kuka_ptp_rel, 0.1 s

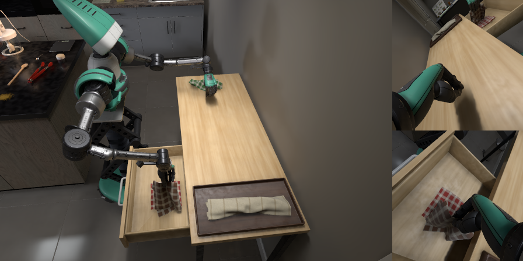R joints 101 103 -121 107 96 -67 -89, 278 -490 869, 0 -39 -92, 1 92 -39, 0, tips 13 37 124, 20 50 125, 4 51 126, -12 47 122, -27 49 109. L joints 58 18 -33 53 76 -85 -71, 587 120 932, 0 -7 -100, -7 100 -7, 0, tips 12 -41 123, 22 -47 125, 4 -51 125, -13 -51 122, -28 -53 109. Torso joints 316. Base. Camera 354 -1139 1863, 9 71 -70, 99 -12 0

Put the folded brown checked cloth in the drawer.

R: PTP_REL {A1 -0.49, A2 -0.59, A3 -0.36, A4 0.76, A5 -0.93, A6 0.91, A7 1.56}
L: GRIP(0.4)
